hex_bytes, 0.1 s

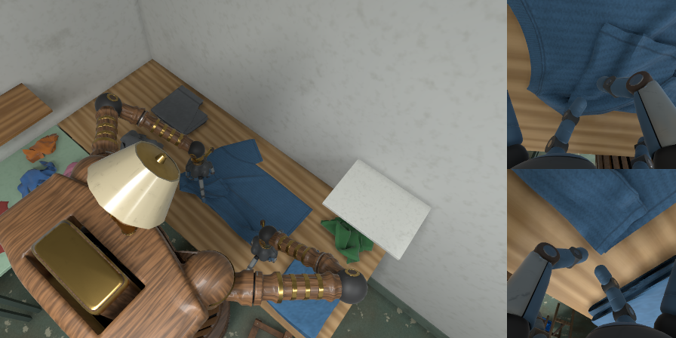R 140 1658 463, 0 100 0, 77 0 -63, 22, tips 0 -21 179, 146 0 157, 0 21 179, -146 0 158. L -189 1653 871, 0 100 1, 98 0 19, 29, tips 0 25 179, 145 0 158, 0 -24 178, -139 0 164. Base. Camera 2520, 5 87 49, 100 -6 0

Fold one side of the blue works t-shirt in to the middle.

800800800800800800E3480080080080080080080080080080080080080C7FC7E5800800800D92800800800800800800800800800800800800800800800
